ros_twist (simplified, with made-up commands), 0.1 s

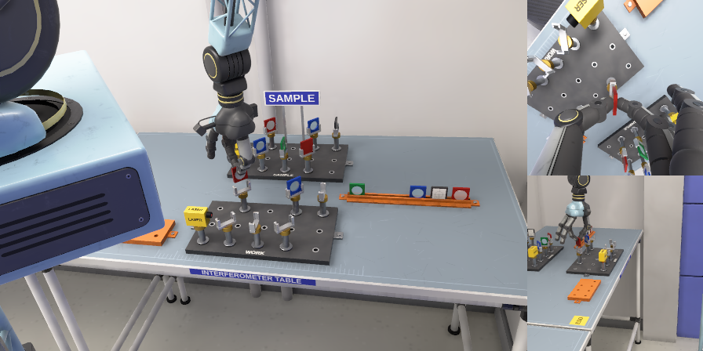R 468 524 153, 0 8 -100, -10 99 8, 0, tips 0 -13 175, 30 95 176, 0 10 177, -30 94 176. Base. Camera 131 -454 737, 33 79 -52, 90 -43 -10

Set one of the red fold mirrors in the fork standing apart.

twist: {linear: {x: 0.008, y: 0.002, z: -0.040}, angular: {x: 0.00, y: 0.00, z: 0.00}}
gripper: {position: 0.000}
thumb: {thumb_x: 0.000, thumb_y: 0.000, thumb_z: 0.000}
index: {index_x: 0.000, index_y: 0.000, index_z: 0.000}
middle: {middle_x: 0.000, middle_y: 0.000, middle_z: 0.000}
ring: {ring_x: 0.000, ring_y: 0.000, ring_z: 0.000}
cmd_vel: {linear: {x: 0.000, y: 0.000}, angular: {z: 0.00}}
